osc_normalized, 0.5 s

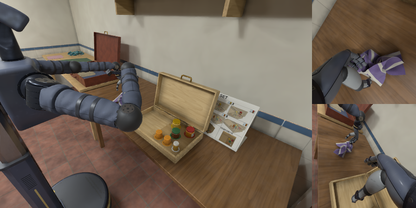R 499 -182 307, 12 13 -98, 70 69 18, 96, tips 15 -12 123, 21 106 124, 4 106 125, -12 107 122, -28 104 102. L 684 192 117, -39 15 -91, -85 32 42, 40, tips 15 -20 124, 21 -74 125, 4 -75 125, -12 -75 122, -28 -77 109. Base. Camera -29 -849 708, 65 56 -51, 66 -75 2

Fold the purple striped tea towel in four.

[0.000, 0.000, 0.000, 0.000, 0.000, 0.000, -1.00, 0.000, 0.000, 0.000, 0.000, 0.000, 0.000, 0.000, 0.000, 0.000, 0.000, 0.000, 0.000, 0.000, 0.000, 0.000, 0.036, 0.034, -0.247, 0.015, 0.000, -0.013, 0.58, 0.010, -0.114, -0.016, 0.000, 0.059, -0.006, 0.000, 0.032, -0.007, 0.000, 0.019, 0.000, -0.001, 0.020, 0.000, 0.000, 0.000, 0.000]
